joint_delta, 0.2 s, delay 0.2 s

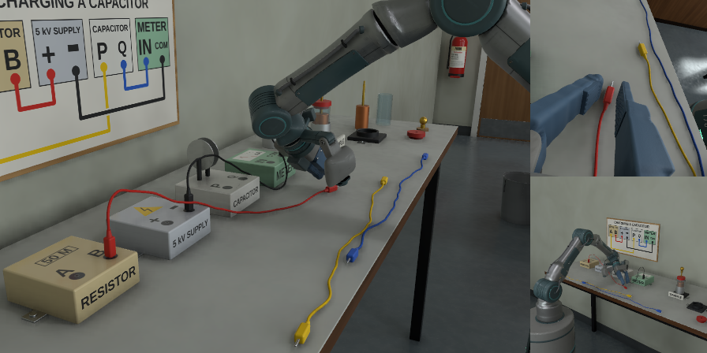R joints -22 43 84 -44 83 -49, 602 52 894, -5 -76 -64, -100 3 5, 23. Torso joints 57. Base. Camera -41 943 1237, 66 -69 -31, -72 -69 1

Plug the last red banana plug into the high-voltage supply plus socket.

R500504507493488502500 B500500500
